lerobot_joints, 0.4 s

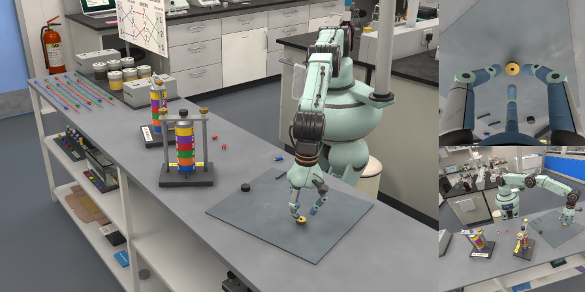R joints -46 76 29 -5 71 84, 482 517 54, 1 0 -100, 81 -59 1, 40, tips 0 -28 147, 24 14 147, -24 14 147. Torso joints 306. Base. Camera 1161 1389 783, -40 -81 -44, -89 45 -2
{"j1.pos": -46.2, "j2.pos": 76.2, "j3.pos": 28.9, "j4.pos": -4.7, "j5.pos": 70.7, "j6.pos": 83.6, "grip.pos": 28, "thumb_x.pos": 0.0, "thumb_y.pos": -28.1, "thumb_z.pos": 146.9, "index_x.pos": 24.3, "index_y.pos": 13.9, "index_z.pos": 146.9, "middle_x.pos": -24.1, "middle_y.pos": 14.2, "middle_z.pos": 146.8, "t1.pos": 305.6, "forward.pos": 0.0, "left.pos": 0.0, "turn_left.pos": 0.0}

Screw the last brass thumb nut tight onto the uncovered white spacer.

{"j1.pos": -46.0, "j2.pos": 79.7, "j3.pos": 25.7, "j4.pos": -4.7, "j5.pos": 70.3, "j6.pos": 83.5, "grip.pos": 27, "thumb_x.pos": 0.0, "thumb_y.pos": -25.2, "thumb_z.pos": 147.0, "index_x.pos": 22.0, "index_y.pos": 12.5, "index_z.pos": 147.0, "middle_x.pos": -21.7, "middle_y.pos": 12.7, "middle_z.pos": 146.7, "t1.pos": 305.6, "forward.pos": 0.1, "left.pos": -0.1, "turn_left.pos": 0.0}
